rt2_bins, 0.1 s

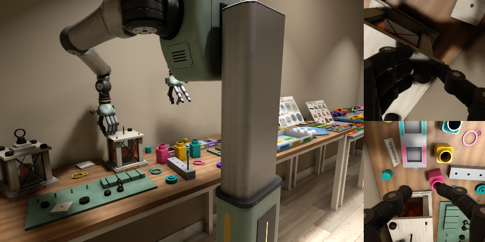R 478 -199 324, -1 0 -100, -100 7 1, 29, tips 0 -24 145, 23 102 129, 0 23 146, -23 101 131. L 626 145 186, 0 0 -100, 94 35 0, 29, tips 0 24 145, 23 -22 146, 0 -23 147, -23 -22 147. Base. Camera -416 543 426, 74 -65 -18, -66 -75 -2

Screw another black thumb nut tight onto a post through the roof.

0 128 128 128 128 128 128 195 128 128 128 128 128 128 128 128 128 128 128 128 128 128 128 128 128 128 208 128 126 128 128 130 128 128 130 128 128 130 128 128 128 128
